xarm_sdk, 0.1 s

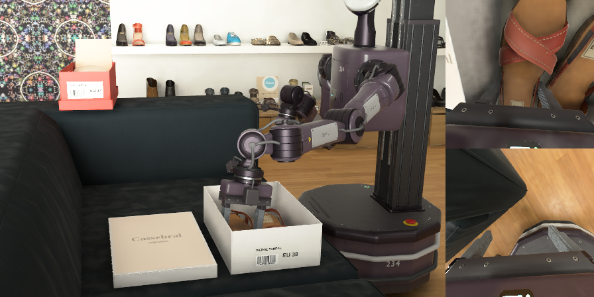R 323 -57 26, 25 16 -96, -44 -86 -26, 110. L 583 651 28, 14 15 -98, -97 -16 -17, 67. Camera 789 1798 537, -14 -96 -25, -99 14 1
right.set_servo_cartesian([322.8, -56.8, 26.2, -164.8, -8.2, -29.6])
right.set_gripper_position(850)
left.set_servo_cartesian([583.2, 650.5, 28.4, -170.2, 7.3, -79.6])
left.set_gripper_position(518)

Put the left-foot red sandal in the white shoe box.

right.set_servo_cartesian([322.7, -56.8, 26.2, -164.8, -8.1, -29.6])
left.set_servo_cartesian([582.1, 650.0, 27.5, -170.1, 7.3, -79.5])
left.set_gripper_position(634)
